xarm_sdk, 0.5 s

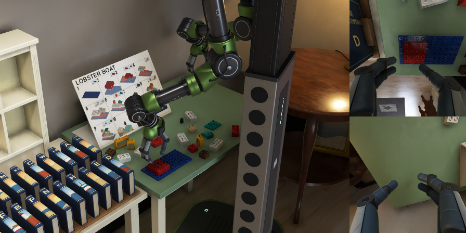R 309 -365 876, 0 0 -100, 54 84 0, 42, tips 0 -30 146, 12 29 147, -12 29 147. L 211 277 828, -5 1 -100, -38 -92 1, 47, tips 0 32 145, 12 -32 146, -12 -32 146. Base. Camera -534 1718 1967, 36 -78 -51, -91 -42 1
right.set_servo_cartesian([308.6, -365.1, 876.0, -180.0, 0.0, 147.3])
right.set_gripper_position(280)
right.move_thumb(0.0, -30.0, 145.6)
right.move_index(11.5, 28.6, 146.8)
right.move_middle(-11.5, 28.6, 146.8)
left.set_servo_cartesian([211.1, 277.2, 827.9, 179.2, 3.0, -22.6])
left.set_gripper_position(317)
left.move_thumb(0.0, 32.4, 145.4)
left.move_index(11.5, -31.8, 146.4)
left.move_middle(-11.5, -31.9, 146.4)
base.move(0.0, 0.0, 0.0)

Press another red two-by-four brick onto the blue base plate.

right.set_servo_cartesian([308.5, -365.0, 875.8, -180.0, 0.0, 147.3])
right.set_gripper_position(284)
right.move_thumb(0.0, -29.8, 144.9)
right.move_index(11.5, 28.8, 147.3)
right.move_middle(-11.5, 28.8, 147.3)
left.set_servo_cartesian([169.4, 151.1, 826.8, 178.1, 1.9, -39.2])
left.set_gripper_position(281)
left.move_thumb(0.0, 30.2, 145.2)
left.move_index(11.5, -28.7, 146.6)
left.move_middle(-11.5, -28.4, 146.5)
base.move(0.1, 0.0, 0.0)
